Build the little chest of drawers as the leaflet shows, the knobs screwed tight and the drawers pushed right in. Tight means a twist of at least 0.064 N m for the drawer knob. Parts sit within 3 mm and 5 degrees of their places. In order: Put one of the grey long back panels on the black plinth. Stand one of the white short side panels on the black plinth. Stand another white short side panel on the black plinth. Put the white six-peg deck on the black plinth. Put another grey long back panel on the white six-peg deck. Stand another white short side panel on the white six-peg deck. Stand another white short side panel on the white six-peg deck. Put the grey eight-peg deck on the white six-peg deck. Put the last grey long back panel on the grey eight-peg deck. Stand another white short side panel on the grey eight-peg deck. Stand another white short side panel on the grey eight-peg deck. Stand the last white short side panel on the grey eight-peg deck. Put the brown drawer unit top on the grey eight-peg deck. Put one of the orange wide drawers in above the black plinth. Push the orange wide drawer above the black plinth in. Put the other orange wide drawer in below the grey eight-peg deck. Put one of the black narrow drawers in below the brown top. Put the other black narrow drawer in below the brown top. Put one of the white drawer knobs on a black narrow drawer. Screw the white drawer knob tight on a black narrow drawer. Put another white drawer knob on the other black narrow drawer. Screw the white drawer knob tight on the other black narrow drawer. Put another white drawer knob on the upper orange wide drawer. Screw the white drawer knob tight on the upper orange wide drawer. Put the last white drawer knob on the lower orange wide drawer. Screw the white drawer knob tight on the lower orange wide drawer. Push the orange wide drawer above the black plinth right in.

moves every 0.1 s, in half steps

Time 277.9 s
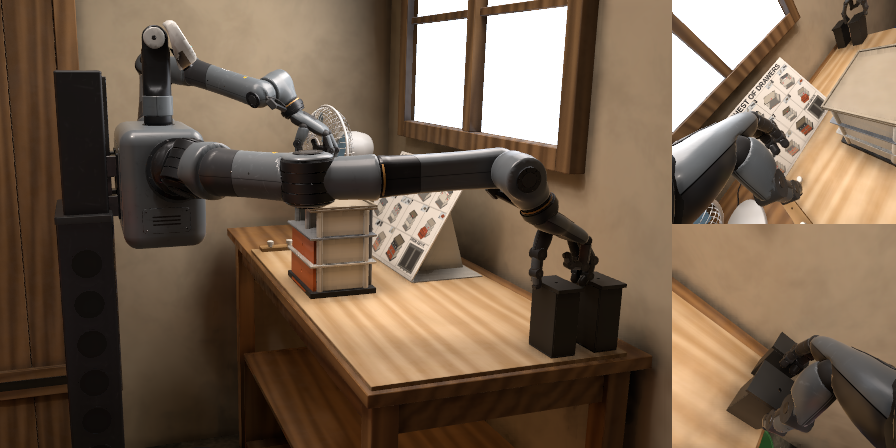C512 R601585562501600500595499531070t517504624i528590625m506590625r487540567e489540555 L486554721499600501401499511050t517487623i527420624m506420624r487460567e377496754

hold
hold
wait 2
Rt500503500i500498500m500497500
Rt500505500i500496500m500495500
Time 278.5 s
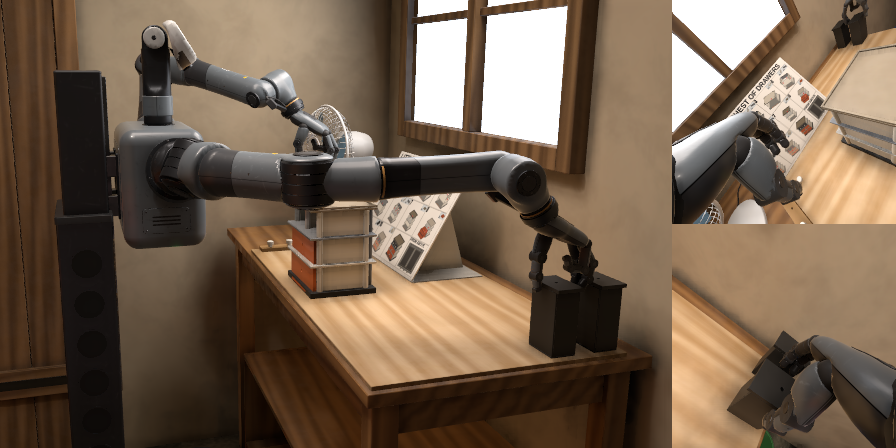C512 R601585562501600500595499531067t517505624i527589625m506588625r487540567e489540555 L486554721499600501401499511050t517487623i527420624m506420624r487460567e377496754

Rt500505500i500496500m500495500
Rt500505500i500496500m500495500
Rt500504500i500496500m500495500
Rt500504500i500496500m500495500
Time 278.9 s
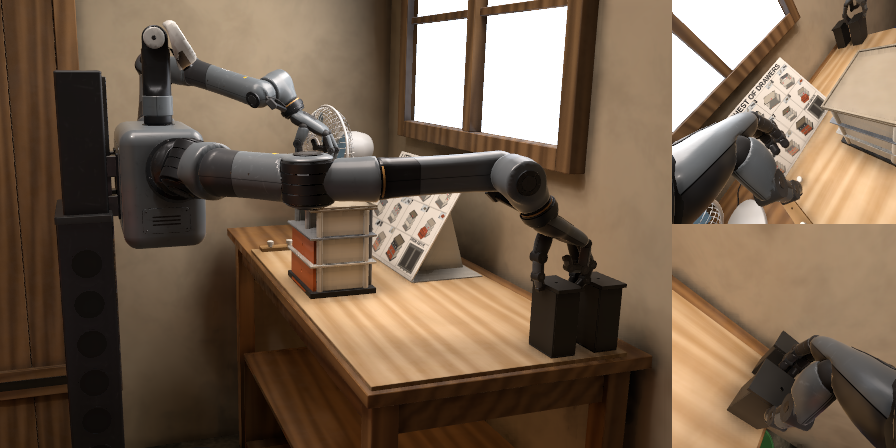C512 R601585562501600500595499531056t517511624i527584625m506582625r487540567e489540555 L486554721499600501401499511050t517487623i527420624m506420624r487460567e377496754

Rt500504500i500495500m500495500
Rt500504500i500495500m500495500
Rt500499500i500495500m500499500
Ri500495500
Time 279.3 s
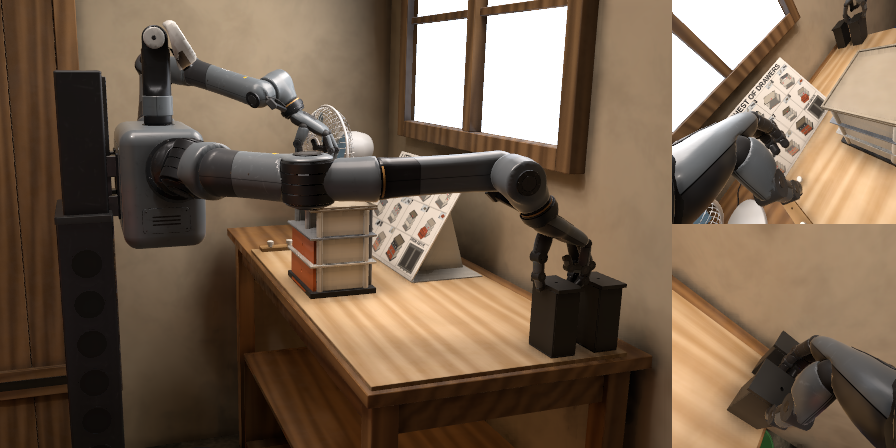C512 R601585562501600500595499531051t517511624i526579625m506579625r487540567e489540555 L486554721499600501401499511050t517487623i527420624m506420624r487460567e377496754

Rt500503500i500499500m500498499
Rt501511499i500497499m500495498r500500498
Rt501518498i500494499m500492498r500500497
Rt501519498i499492499m500492498r500500497
R500494500i499491499m500490498r500500497
